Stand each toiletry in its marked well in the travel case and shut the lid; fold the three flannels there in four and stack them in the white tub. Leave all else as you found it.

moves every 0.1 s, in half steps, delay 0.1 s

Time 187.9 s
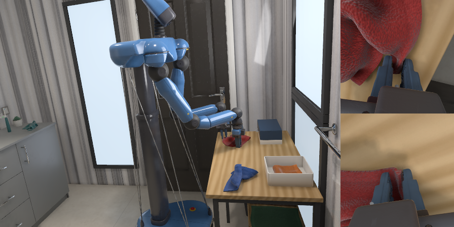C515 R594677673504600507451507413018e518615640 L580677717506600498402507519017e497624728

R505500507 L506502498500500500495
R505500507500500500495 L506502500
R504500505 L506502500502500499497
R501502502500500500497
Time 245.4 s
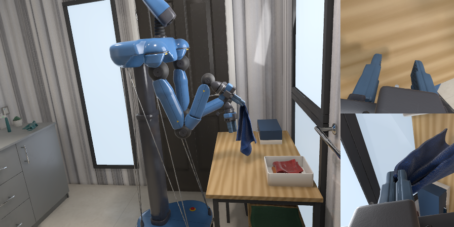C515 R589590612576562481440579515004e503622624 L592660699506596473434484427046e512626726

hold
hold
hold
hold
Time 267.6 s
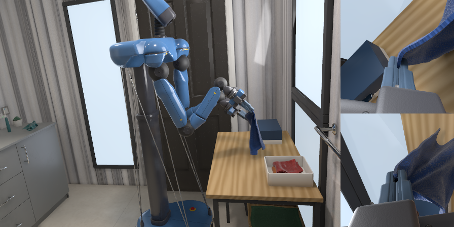C515 R603604618569570480433572520004e508621626 L611628663571562467430559460003e513626727

R487516481501496508500 L498474501529516504500
R489516483501498508500 L497472499529518502500
R489516483501500508500 L499472498529518502500
R487516483501500508500 L499472498529516502500
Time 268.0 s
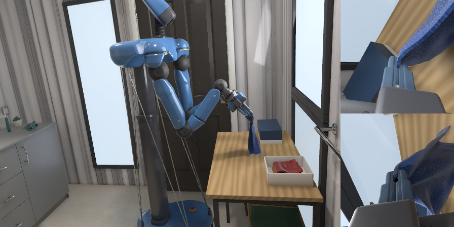C515 R600608614566573484429568518004e506622624 L610622663566570473425564484003e520626721

R488516485503500507500 L497472499529516502500
R490516485503500507500 L497472499529516502500
R490514485500500506500 L497474499527516503500
R491510488500500506500 L500480500520512503500
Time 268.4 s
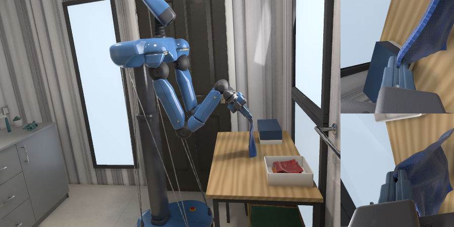C515 R597611610562577485425564519004e505622623 L610616663562576481423564507003e529624713

R495506493 L500488500511506502500
L500494500504504500500
R498500501 L500498500502502499500
hold
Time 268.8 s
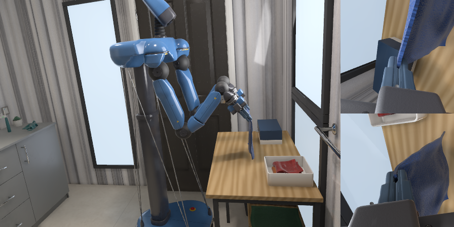C515 R596613608560579485424561519004e504622622 L610613662559579485423561519003e533623709

hold
hold
hold
hold
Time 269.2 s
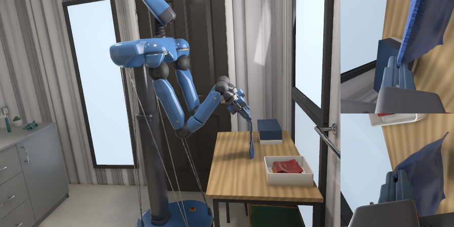C515 R596613609560579485424562519004e504622622 L610613662560579485423561519003e533623709

hold
hold
hold
hold
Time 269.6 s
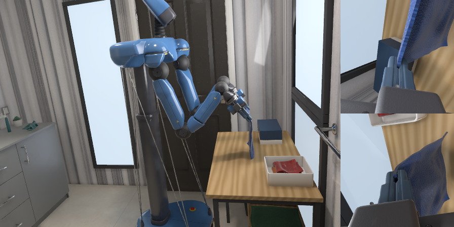C515 R596613609560579485424562519004e504622622 L610613662560579485423561519003e533623709

hold
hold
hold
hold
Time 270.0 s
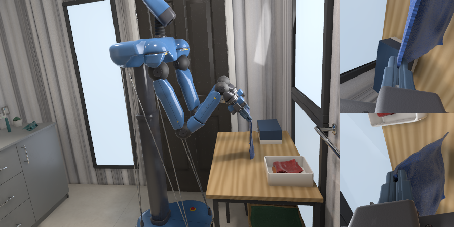C515 R596613609560579485424562519004e504622622 L610613662560579485423561519003e533623709

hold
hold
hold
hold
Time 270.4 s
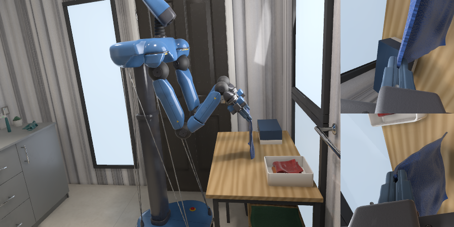C515 R596613609560579485424562519004e504622622 L610613662560579485423561519003e533623709

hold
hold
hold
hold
